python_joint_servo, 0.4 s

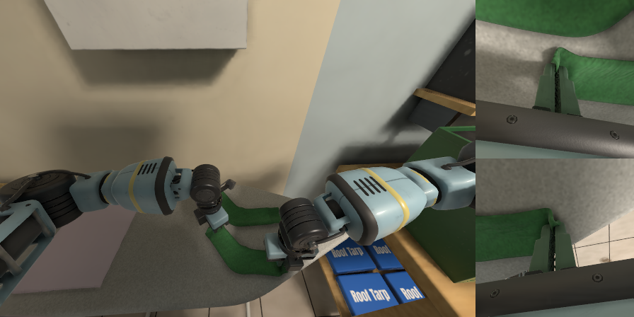R joints 114 31 -115 131 -102 70 -84, 317 -114 895, 0 1 -100, 8 -100 -1, 4. L joints 94 29 -91 111 75 -87 30, 409 86 894, 0 0 -100, -79 -62 0, 3. Torso joints 464. Base. Head 2 40. Camera 162 3 1391, 76 2 -65, 3 -100 0
right.servo_j([1.986, 0.546, -2.015, 2.279, -1.785, 1.217, -1.465])
right.gripper.move(0.004)
left.servo_j([1.648, 0.502, -1.583, 1.930, 1.312, -1.523, 0.532])
left.gripper.move(0.003)
torso.move(0.464)
base.move(0.000, 0.000, 0.000)
head.move(0.031, 0.701)

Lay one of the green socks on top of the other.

right.servo_j([2.003, 0.551, -1.999, 2.270, -1.752, 1.224, -1.488])
right.gripper.move(0.006)
left.servo_j([1.662, 0.503, -1.570, 1.924, 1.332, -1.535, 0.521])
left.gripper.move(0.000)
